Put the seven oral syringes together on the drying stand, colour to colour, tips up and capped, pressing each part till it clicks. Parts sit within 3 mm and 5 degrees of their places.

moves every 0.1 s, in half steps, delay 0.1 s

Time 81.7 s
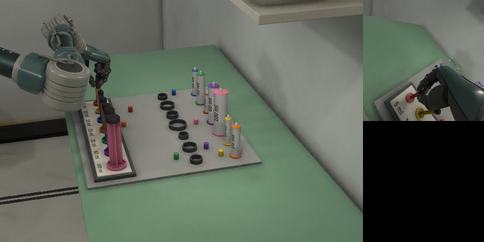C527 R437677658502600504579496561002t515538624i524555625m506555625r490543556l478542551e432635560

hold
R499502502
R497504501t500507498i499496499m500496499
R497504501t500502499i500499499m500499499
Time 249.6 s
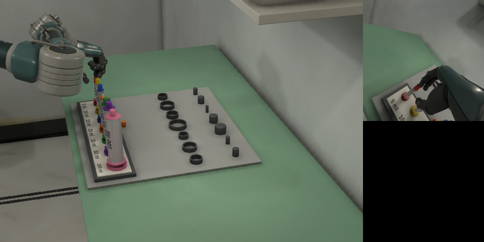C527 R435670654512599510574484566024t515527624i523567626m507566625r490540566l479539559e432623552

R500468496489466504500
R503450493495464502500i500500499m500501500
R511450485496464500500
R518460479495464502500i501501499
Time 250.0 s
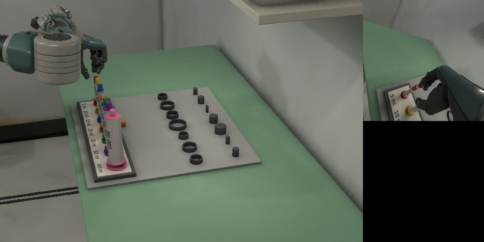C527 R435665653507600507557490581024t515527624i523566626m507566625r490540566l479539559e431613548

R528474471495462502500
R536486463497462503500
R541500457497462501500
R541508457497462501500
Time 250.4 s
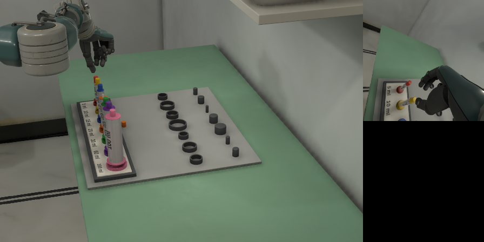C527 R442659645504600505531494595025t515527624i524566625m507567625r490540566l479539559e425605537

R541518457496462500500
R540522458496460500500
R536532461496462500500
R533536464497464501500
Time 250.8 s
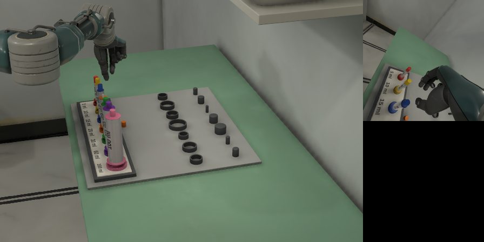C527 R449662637502600504509496600025t515527624i524567625m507567625r490540566l479539559e423609534

R529546469496466500500e505532509
R524550475496466500500e506532511
R516554483496468500500e511532520
R511554490498472499500e508532517
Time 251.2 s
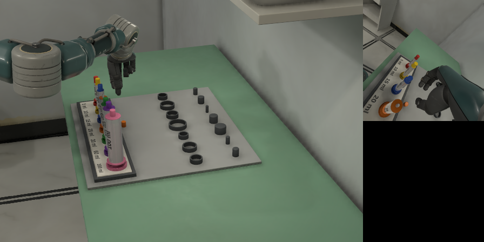C527 R456671630501600502484498599025t515527624i524567625m507567625r490540566l479539559e424616535

R505550493498482499500
R503540497498490499500
R500528500
R499518502
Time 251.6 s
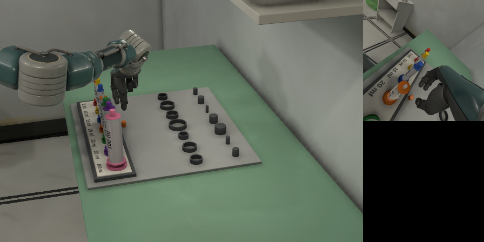C527 R458681628500600501470499595025t515527624i524567625m507567625r490540566l479539559e425621538

R497510501
hold
hold
hold
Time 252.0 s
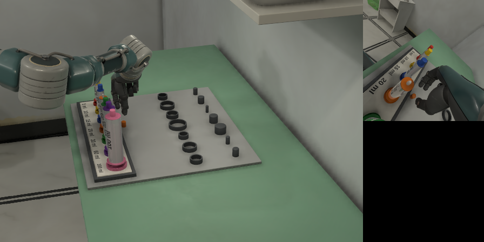C527 R458683628500600500470500595025t515527624i524567625m507567625r490540566l479539559e425623538

hold
Rt500495501i499506502m499496498
Rt500484502i497519503m499484486
Rt500471501i495530501m499479469
Rt500467498i493530497m500483459
Rt501476496i494520495m501493466
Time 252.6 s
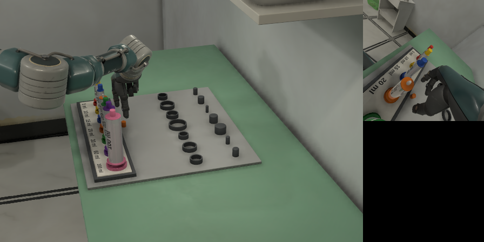C527 R458683628500600500470500595049t515505627i520592628m505547601r490540566l479539559e425623538

Rt500488497i496509497m501498484
Rm500499494
Rm500500497
hold
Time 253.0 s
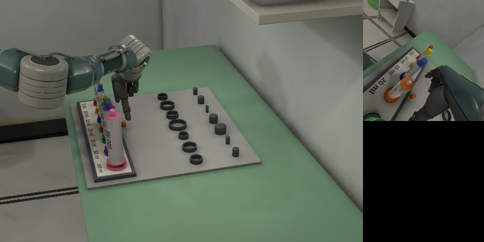C527 R458683628500600500470500595071t515488623i515605624m506543576r490540566l479539559e425623538

Rt500502501i500497501
Rt500508502i500492502
Rt500512501i500489501
Rt500513501i500488501
Ri500489500
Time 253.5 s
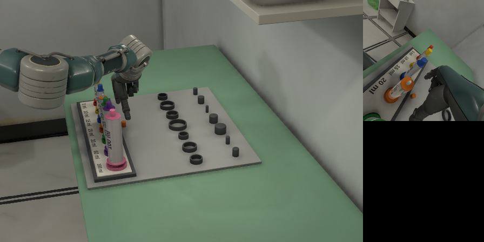C527 R458683628500600500470500595061t514494624i515597626m506543575r490540566l479539559e425623538

Ri500489500
Rt500503498i500490499
Rt500507499i500489500
Rt500510500i500488500
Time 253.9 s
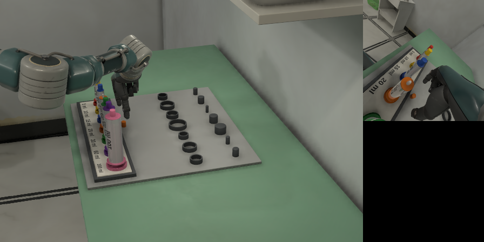C527 R458683628500600500470500595044t515504625i515583625m506543574r490540566l479539559e425623538

Rt500511500i500488500
Rt500511500i500495500
Rt500509500i500495500
Rt501510500i500496500
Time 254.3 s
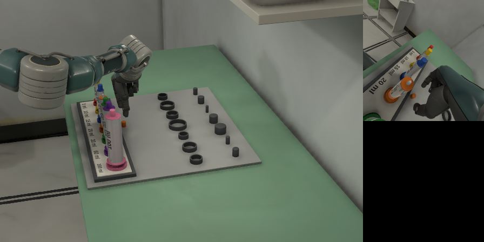C527 R458683628500600500470500595025t515517625i515570625m506543574r490540566l479539559e425623538

Rt500501499i500496499
Rt501505499i501491498m500500498r500501498l500500499
Rt500503500i500499500m500501500r500501500l500500501
Rt500502500i499500500m500501500l500500501
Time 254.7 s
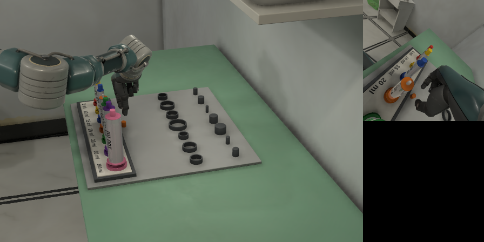C527 R458683628500600500470500595016t515523624i516565625m506543574r490540566l479539559e425623538

Rt500506499i500496499m500500499r500500499l500500499
Rt500499500i500502500m500500501r500499500l501500500
Rt500503500i500498500m500499500l500500499
Rt499499501i499504501m500500501r500500501l500500501
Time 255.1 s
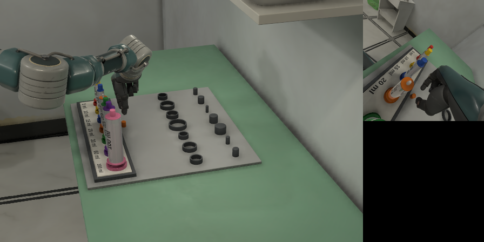C527 R458683628500600500470500595010t515528624i516563625m506543574r490540566l479539559e425623538

Rt500502500i500499500
Rt500499500i500502500
Ri500502500
R497510503
R497520503
R497524501
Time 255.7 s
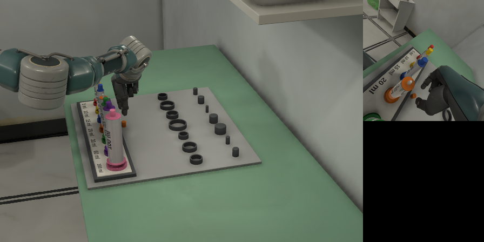C527 R458685628500600500470500595012t515528624i515566625m506544574r490540566l479539560e425623538

R499520502
R499512502
hold
hold
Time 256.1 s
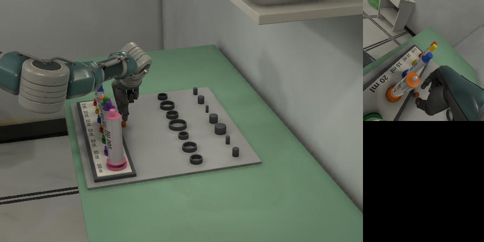C527 R458688628500600500470500595013t515527624i515566625m506544574r490540566l479539560e425625539

R497500503
hold
R497506501
R499512502
R499522502
R497526501
R497524501
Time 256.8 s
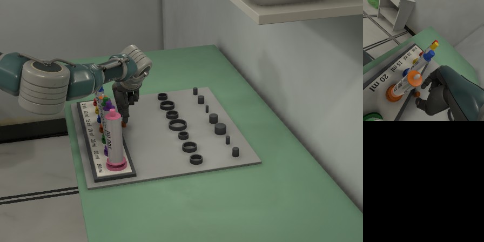C527 R458691628500600500470500595013t515527624i515566625m506544574r490540566l479539560e425627539

R497516501
hold
R497502501
hold
